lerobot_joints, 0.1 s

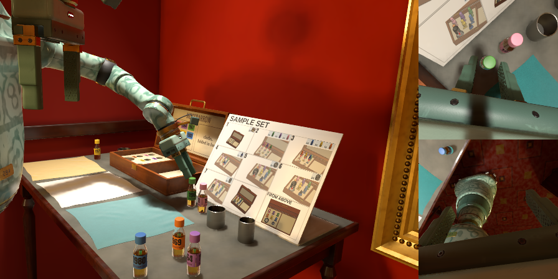R joints 115 55 -89 127 -111 119 -147, 352 -213 1159, 0 0 -100, 0 -100 0, 110. L joints 73 62 -93 105 -142 53 28, 521 301 904, 49 -13 -86, -27 -96 0, 33. Torso joints 375. Base. Camera 557 -681 1200, 2 98 -19, 100 -1 5
{"right_j1.pos": 114.8, "right_j2.pos": 54.5, "right_j3.pos": -88.7, "right_j4.pos": 127.1, "right_j5.pos": -110.9, "right_j6.pos": 119.3, "right_j7.pos": -146.7, "right_grip.pos": 100, "left_j1.pos": 72.5, "left_j2.pos": 61.8, "left_j3.pos": -93.0, "left_j4.pos": 104.6, "left_j5.pos": -142.1, "left_j6.pos": 53.5, "left_j7.pos": 27.8, "left_grip.pos": 30, "t1.pos": 375.0, "forward.pos": 0.0, "left.pos": 0.0, "turn_left.pos": 0.0}

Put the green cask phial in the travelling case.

{"right_j1.pos": 114.8, "right_j2.pos": 54.5, "right_j3.pos": -88.7, "right_j4.pos": 127.1, "right_j5.pos": -110.9, "right_j6.pos": 119.3, "right_j7.pos": -146.7, "right_grip.pos": 100, "left_j1.pos": 70.8, "left_j2.pos": 60.2, "left_j3.pos": -92.9, "left_j4.pos": 102.2, "left_j5.pos": -142.9, "left_j6.pos": 51.9, "left_j7.pos": 28.6, "left_grip.pos": 29, "t1.pos": 375.0, "forward.pos": 0.1, "left.pos": 0.0, "turn_left.pos": 0.0}
